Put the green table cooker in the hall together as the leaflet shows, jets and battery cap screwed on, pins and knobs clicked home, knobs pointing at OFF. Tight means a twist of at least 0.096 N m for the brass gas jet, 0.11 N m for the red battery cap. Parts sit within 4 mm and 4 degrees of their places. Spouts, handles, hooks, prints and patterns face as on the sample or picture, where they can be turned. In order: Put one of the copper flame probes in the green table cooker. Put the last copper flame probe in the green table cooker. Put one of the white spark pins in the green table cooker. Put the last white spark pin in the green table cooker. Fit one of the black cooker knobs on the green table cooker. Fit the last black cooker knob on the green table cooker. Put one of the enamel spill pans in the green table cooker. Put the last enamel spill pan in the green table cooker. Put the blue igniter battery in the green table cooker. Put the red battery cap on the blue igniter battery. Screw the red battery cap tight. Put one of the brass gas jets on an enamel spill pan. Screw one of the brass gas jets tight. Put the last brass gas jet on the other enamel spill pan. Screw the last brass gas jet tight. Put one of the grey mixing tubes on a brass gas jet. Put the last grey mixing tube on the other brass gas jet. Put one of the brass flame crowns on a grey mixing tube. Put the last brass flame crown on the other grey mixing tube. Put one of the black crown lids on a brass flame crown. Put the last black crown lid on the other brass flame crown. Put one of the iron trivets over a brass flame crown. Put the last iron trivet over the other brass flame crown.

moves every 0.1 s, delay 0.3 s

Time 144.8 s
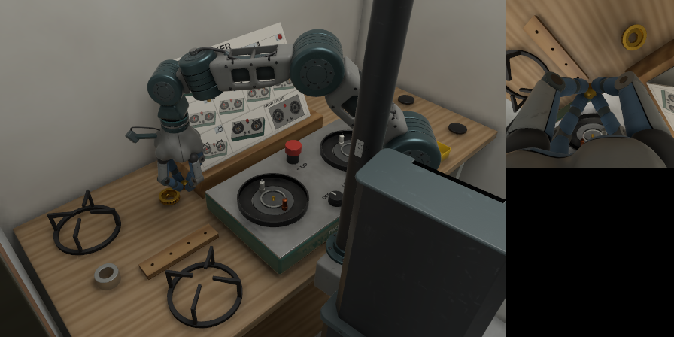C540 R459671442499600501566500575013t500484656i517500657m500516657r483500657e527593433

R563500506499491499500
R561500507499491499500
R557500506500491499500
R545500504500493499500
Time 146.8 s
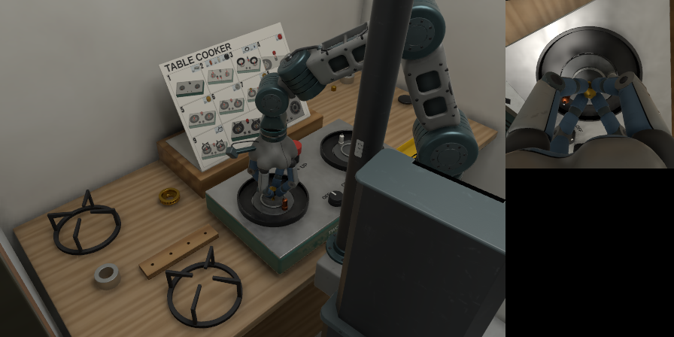C540 R508683447500600500546500589013t500484656i517500657m500516656r483500657e568578437

hold
R501503499
R501507498
R501508499
R501507500
R500505500
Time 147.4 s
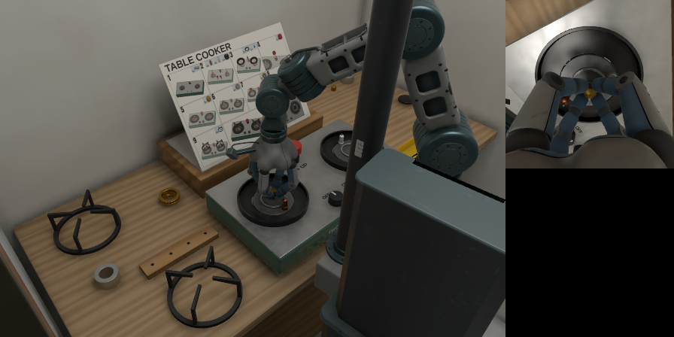C540 R509683446500600500546500589013t500484656i517500657m500516656r483500657e568578437

hold
hold
R500500500
hold
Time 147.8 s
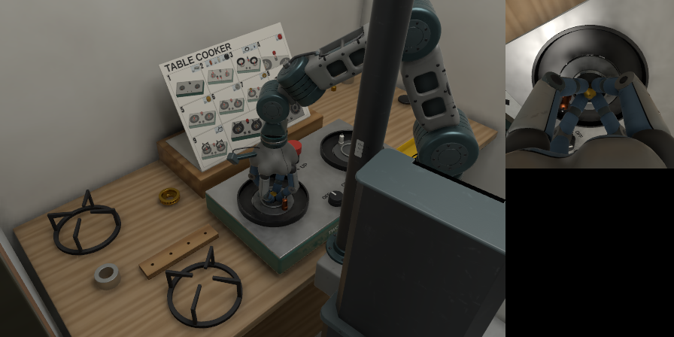C540 R509686446500600500546500589013t500484656i517500657m500516656r483500657e567579437

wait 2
Rt500505498i489500495m500491495r511500495
Rt500501499i498500499m500498499r502500499
Rt500498500i502500500m500502500r498500500
Rt500496500i504500500m500504500r496500500
Rt500496500i504500500m500504500r496500500
hold
Rt500498500i502500500m500503500r498500500
Rt500498501i502500500m500503501r498500500
Rt500498501
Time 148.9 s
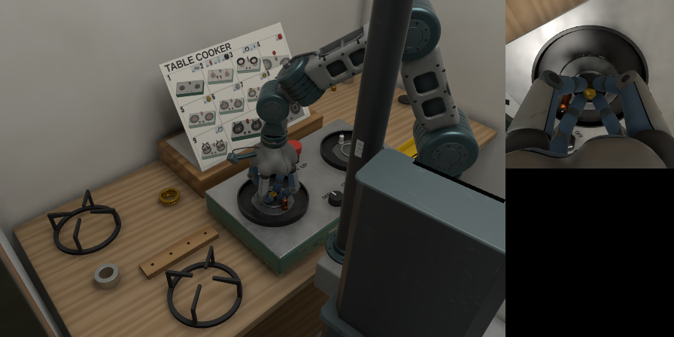C540 R509686446500600500546500589020t500480656i521500657m500519656r479500657e567579437

Rt500498501
hold
R500500499m500501500
R500496499
R500485500
R500476500
R501473500
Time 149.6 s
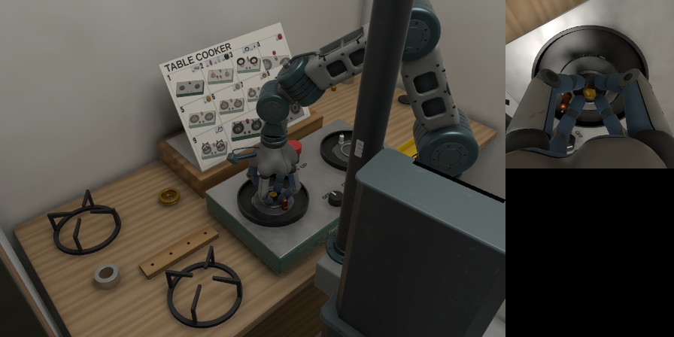C540 R509686446500600500546500589028t500477657i524500657m500523657r477500657e567579437

R501478500
R500488500
Rt500499500
hold
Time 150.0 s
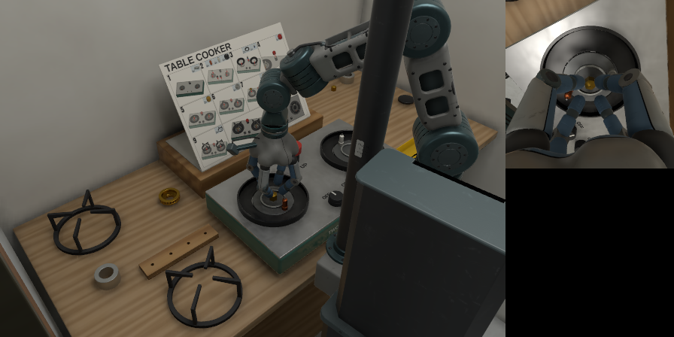C540 R509678446500600500546500589028t500477657i524500657m500524657r477500657e571577437

R500500500
Rr499500500
Rt500493503i511500504m500507503r489500504
Rt500473507i533500508m500528507r467500508
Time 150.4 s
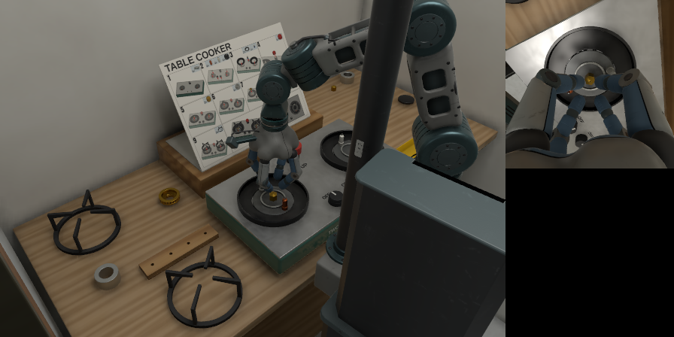C540 R509675446500600500546500589029t500476657i524500657m500524657r477500657e572576437

Rt500450505i574500497m500552505r426500497
Rt500444498i580500485m500560498r420500485
Rt500456493i562500480m500547493r438500480
Ri531500485m500526493r469500484
Rt500491497i515500490r486500490
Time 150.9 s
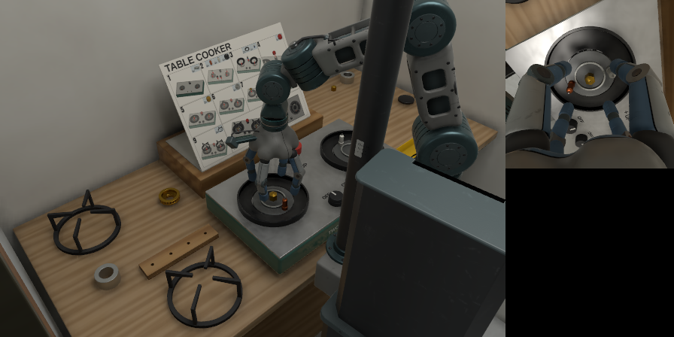C540 R509675446500600500546500589099t500440665i569500664m500557665r430500664e572576437

Ri511500491r489500491
Rt500503500i510500492m500497500r490500492
R500500500500494500500t500512500m500488500
R500500500500487500500
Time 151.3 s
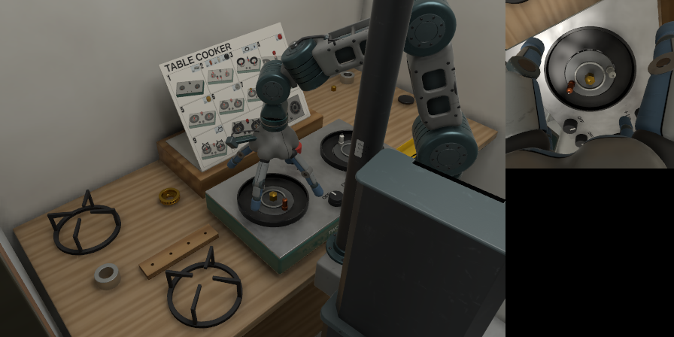C540 R509675446500600500546500589161t500407658i616500645m500592658r385500645e572576437

R500499500500478500500t500511500m500489500
R500499500500472500500t500511500m500490500
R500499500500468500500t500511500m500489500
R500499500500467500500t500511500m500489500
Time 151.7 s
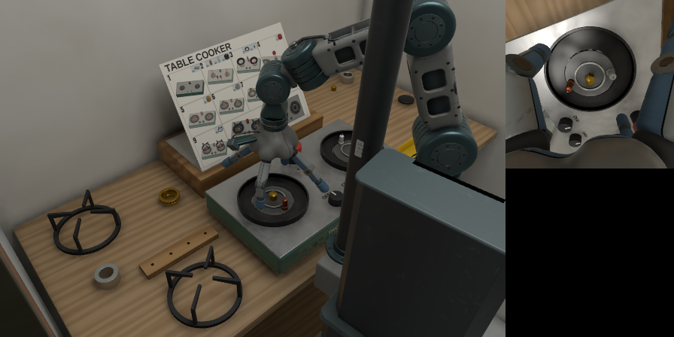C540 R509675446500600500534500594145t500418658i624500638m500582658r376500638e572576437

R500498500500466500500t500511500m500490500
R500498500500466500500t500511500m500489500
R500499500500466500500t500511500m500489500
R500499500500467500500t500511500m500489500
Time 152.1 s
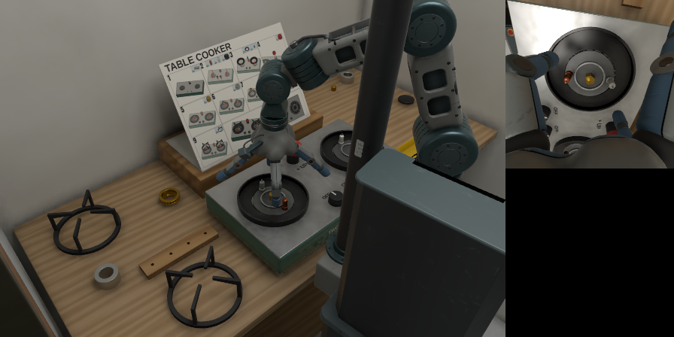C540 R509675446500600500489500599120t500431658i624500638m500570658r376500638e572576437

R500499500500467500500t500512500m500489500
R501499500500466500500t500512500m500489500
R501499500500466500500t500512500m500488500
R500499500500467500500t500513499m500487499
